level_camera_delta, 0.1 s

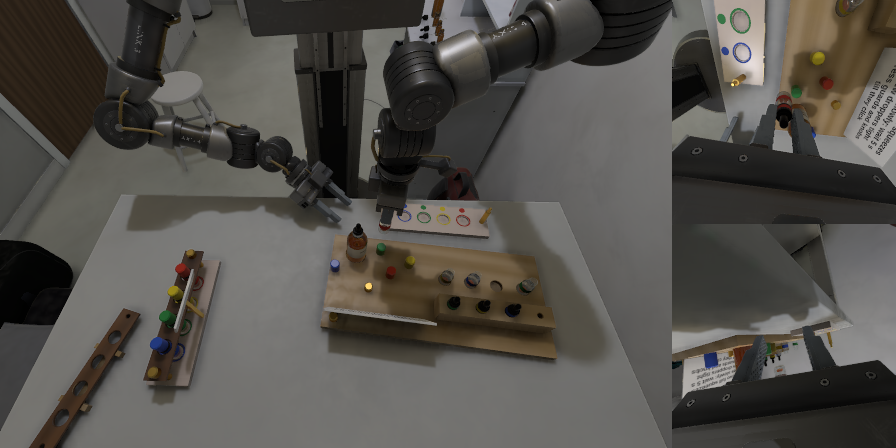R 4 642 458, 75 53 -40, 47 0 88, 48. L 98 527 366, 0 100 0, -23 0 -97, 20. Base. Camera 666, -1 84 54, 100 1 0

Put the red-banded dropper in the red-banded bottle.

R500499499 L468499528500447500480 B500500500
